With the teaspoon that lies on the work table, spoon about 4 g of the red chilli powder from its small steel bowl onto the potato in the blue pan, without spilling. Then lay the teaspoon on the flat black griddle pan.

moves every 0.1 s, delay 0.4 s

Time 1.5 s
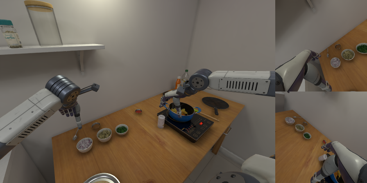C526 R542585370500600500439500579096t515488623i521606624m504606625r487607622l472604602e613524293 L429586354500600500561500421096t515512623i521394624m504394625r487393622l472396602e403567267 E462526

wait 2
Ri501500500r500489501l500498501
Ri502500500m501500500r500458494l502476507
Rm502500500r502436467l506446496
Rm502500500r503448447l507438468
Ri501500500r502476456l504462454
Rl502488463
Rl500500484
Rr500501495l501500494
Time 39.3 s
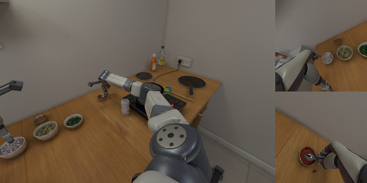C533 R439625436506599510454494588000t515542625i524551626m506550625r490540562l479540556e516578363 L384583311500600500589500454096t515512623i521394624m504394625r487393622l472396602e397565222 E437533

hold
hold
hold
hold
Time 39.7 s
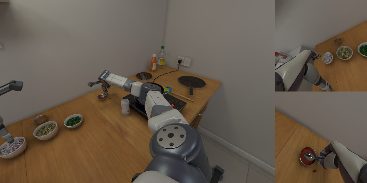C533 R439625436506599510454494588000t515542625i524551626m506550625r490540562l479540556e516578363 L384583311500600500589500454096t515512623i521394624m504394625r487393622l472396602e397565222 E437533

hold
hold
hold
hold
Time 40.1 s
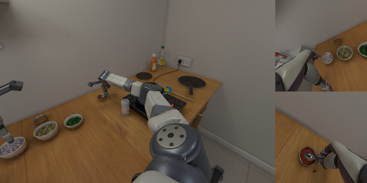C533 R439625436506599510454494588000t515542625i524551626m506550625r490540562l479540556e516578363 L384583311500600500589500454096t515512623i521394624m504394625r487393622l472396602e397565222 E437533

hold
hold
hold
hold
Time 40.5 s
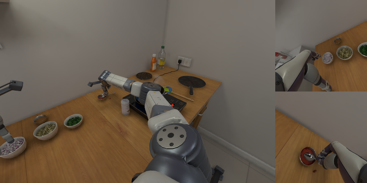C533 R439625436506599510454494588000t515542625i524551626m506550625r490540562l479540556e516578363 L384583311500600500589500454096t515512623i521394624m504394625r487393622l472396602e397565222 E437533

hold
hold
hold
hold
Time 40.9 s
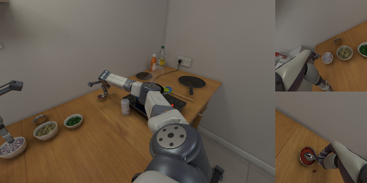C533 R439625436506599510454494588000t515542625i524551626m506550625r490540562l479540556e516578363 L384583311500600500589500454096t515512623i521394624m504394625r487393622l472396602e397565222 E437533

hold
hold
hold
hold
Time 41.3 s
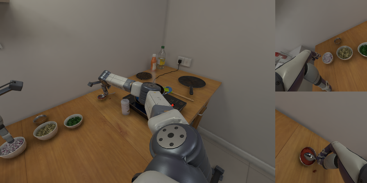C533 R439625436506599510454494588000t515542625i524551626m506550625r490540562l479540556e516578363 L384583311500600500589500454096t515512623i521394624m504394625r487393622l472396602e397565222 E437533

hold
hold
hold
hold
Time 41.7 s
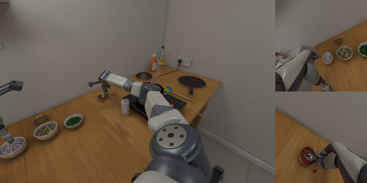C533 R439625436506599510454494588000t515542625i524551626m506550625r490540562l479540556e516578363 L384583311500600500589500454096t515512623i521394624m504394625r487393622l472396602e397565222 E437533

hold
hold
hold
hold
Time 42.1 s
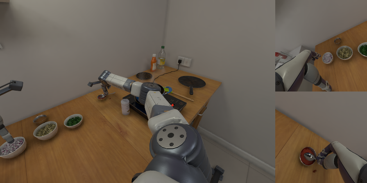C533 R439625436506599510454494588000t515542625i524551626m506550625r490540562l479540556e516578363 L384583311500600500589500454096t515512623i521394624m504394625r487393622l472396602e397565222 E437533

hold
hold
hold
hold
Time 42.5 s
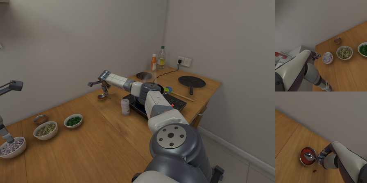C533 R439625436506599510454494588000t515542625i524551626m506550625r490540562l479540556e516578363 L384583311500600500589500454096t515512623i521394624m504394625r487393622l472396602e397565222 E437533

hold
hold
hold
hold
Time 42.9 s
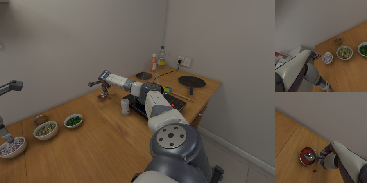C533 R439625436506599510454494588000t515542625i524551626m506550625r490540562l479540556e516578363 L384583311500600500589500454096t515512623i521394624m504394625r487393622l472396602e397565222 E437533

hold
hold
hold
hold
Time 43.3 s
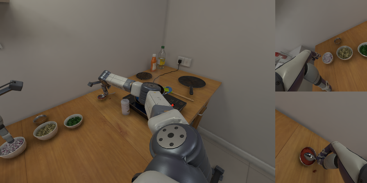C533 R439625436506599510454494588000t515542625i524551626m506550625r490540562l479540556e516578363 L384583311500600500589500454096t515512623i521394624m504394625r487393622l472396602e397565222 E437533

hold
hold
hold
hold
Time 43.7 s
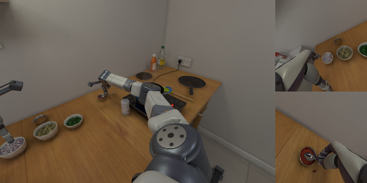C533 R439625436506599510454494588000t515542625i524551626m506550625r490540562l479540556e516578363 L384583311500600500589500454096t515512623i521394624m504394625r487393622l472396602e397565222 E437533

hold
hold
hold
hold
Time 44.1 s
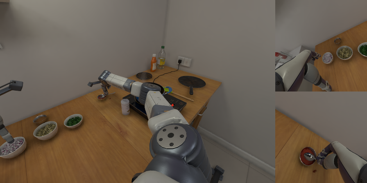C533 R439625436506599510454494588000t515542625i524551626m506550625r490540562l479540556e516578363 L384583311500600500589500454096t515512623i521394624m504394625r487393622l472396602e397565222 E437533

hold
hold
R501500502496496504500
R502499504492491507500t500501499i500500499m500501500l500500501
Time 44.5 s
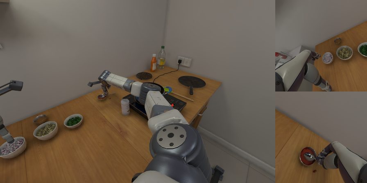C533 R439625436506599510454494588000t515542625i524551626m506550625r490540562l479540556e516578363 L384583311500600500589500454096t515512623i521394624m504394625r487393622l472396602e397565222 E437533

R504498506491489509500t500495500i500505500m500507500r500500502l500500502
R504497506491489509500t500489500i501511501m500511501l501499503
R504497506490490509500t500488500i500509500m500512500r500500502
R502498505491490509500i500509500r500500502l500500502
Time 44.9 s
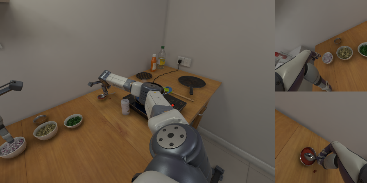C533 R439625436503600506451496587000t515542625i524551626m506550625r490540562l479540556e517578363 L384583311500600500589500454096t515512623i521394624m504394625r487393622l472396602e397565222 E437533

R501499503495493506500l500500501
hold
hold
hold
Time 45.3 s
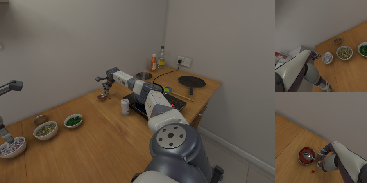C533 R440624438490599492438500578015t515532625i524560626m506562625r490540565l479539559e515578363 L384583311500600500589500454096t515512623i521394624m504394625r487393622l472396602e397565222 E437533

hold
R500506500
R500511500
R500514499
